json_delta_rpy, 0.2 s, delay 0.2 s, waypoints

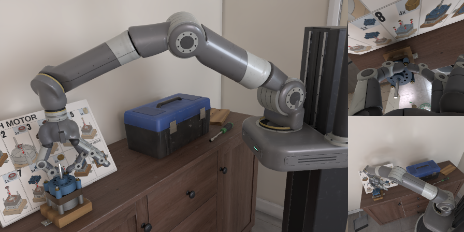R 757 63 113, 0 0 -100, -91 -41 0, 6, tips 0 -16 159, 30 125 157, 0 13 161, -30 121 160. Base. Camera 473 915 555, -7 -95 -31, -100 8 -3

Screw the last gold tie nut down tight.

{"arm": {"position": {"x": 0.1, "y": -1.0, "z": 0.9}, "rotation": {"roll": 0.0, "pitch": 0.0, "yaw": -7.2}, "grip": 0.00, "thumb": {"thumb_x": 0.0, "thumb_y": 6.0, "thumb_z": -3.4}, "index": {"index_x": 0.0, "index_y": -3.0, "index_z": 2.0}, "middle": {"middle_x": 0.0, "middle_y": -8.4, "middle_z": -4.5}, "ring": {"ring_x": 0.0, "ring_y": 1.3, "ring_z": -0.9}}, "base": {"forward": 0.2, "left": 0.0, "turn_left": 0.0}}
